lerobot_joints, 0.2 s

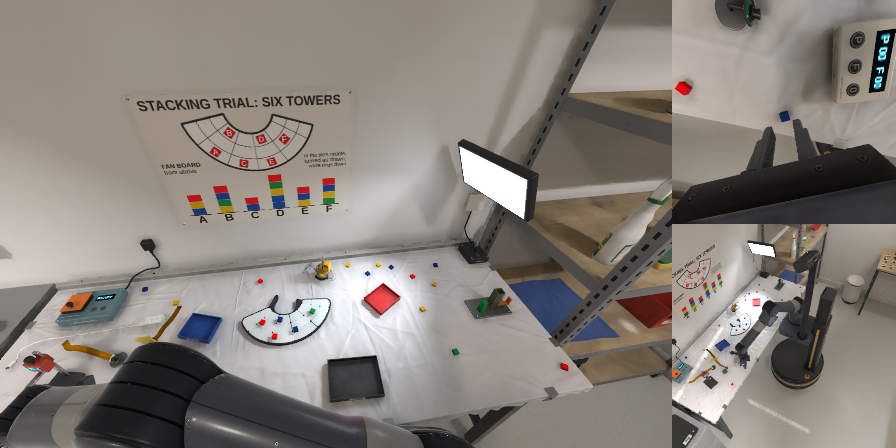R joints -74 66 50 0 64 44, 223 589 55, 0 1 -100, 51 -86 -1, 28. Torso joints 470. Base. Head -8 38. Camera 26 144 758, 78 -11 -61, -14 -99 0
{"j1.pos": -74.4, "j2.pos": 65.5, "j3.pos": 50.4, "j4.pos": 0.4, "j5.pos": 63.6, "j6.pos": 43.6, "grip.pos": 25, "t1.pos": 469.8, "forward.pos": 0.0, "left.pos": 0.0, "turn_left.pos": 0.0, "pan.pos": -7.9, "tilt.pos": 37.9}

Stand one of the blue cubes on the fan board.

{"j1.pos": -74.2, "j2.pos": 66.5, "j3.pos": 50.3, "j4.pos": 0.4, "j5.pos": 62.8, "j6.pos": 42.9, "grip.pos": 25, "t1.pos": 469.8, "forward.pos": 0.0, "left.pos": 0.0, "turn_left.pos": 0.0, "pan.pos": -7.9, "tilt.pos": 37.9}
